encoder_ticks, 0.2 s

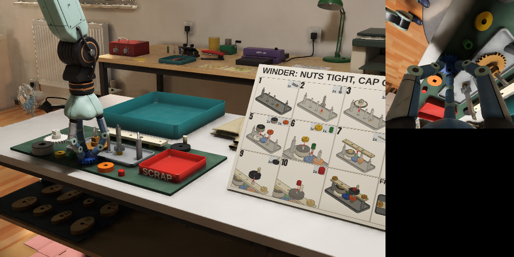R joints 0 32 118 2 22 -7, 408 -1 47, 0 1 -100, 100 8 0, 24, tips 0 -21 147, 18 10 147, -17 10 147. Torso joints 276. Base. Camera -369 -826 460, 80 52 -31, 54 -84 -1
2053,2412,3394,2065,2294,1974,24,0,-21,147,18,10,147,-17,10,147,276,0,0,2048

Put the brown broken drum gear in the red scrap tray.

2048,2386,3384,2061,2332,1988,25,0,-20,147,19,10,147,-17,10,146,276,0,0,2048
